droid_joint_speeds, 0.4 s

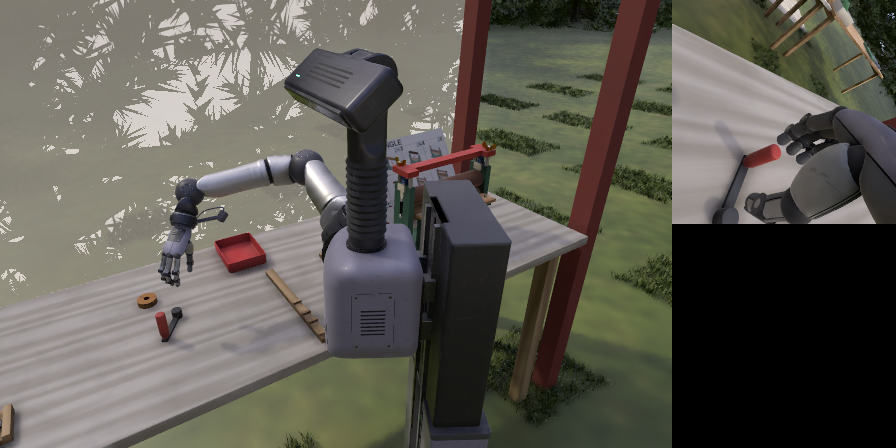R joints 126 71 47 91 -41 -64 -73, 477 -265 143, 4 4 -100, 25 97 5, 52, tips 12 10 104, 18 74 105, 3 74 105, -10 73 102. Torso joints 708. Base. Camera 98 675 771, 0 -88 -47, -100 1 -3

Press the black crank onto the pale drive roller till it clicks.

[-0.45, -0.47, 0.07, -0.83, 0.30, -0.40, -0.67, 0.52, 0.003, 0.027, 0.000, 0.000, -0.007, 0.001, 0.001, 0.002, 0.000, 0.000, -0.011, 0.000, 0.000, 0.000, 0.000, 0.000]
